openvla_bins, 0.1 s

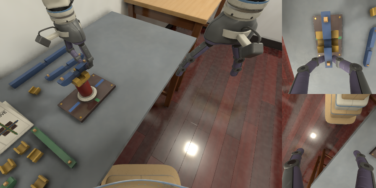R 178 -60 365, 0 58 82, -100 0 0, 126, tips 0 -74 146, 0 74 147. L -196 -103 466, 0 60 80, -84 -43 32, 11, tips 0 13 145, 0 -15 146. Base. Head 0 54. Camera 466, 0 -58 -82

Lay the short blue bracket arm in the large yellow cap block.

128 128 128 128 128 128 255 128 128 128 128 128 128 128 128 130 128 128 128 1 128 128 128 128 128 128 128 128 128 128 128
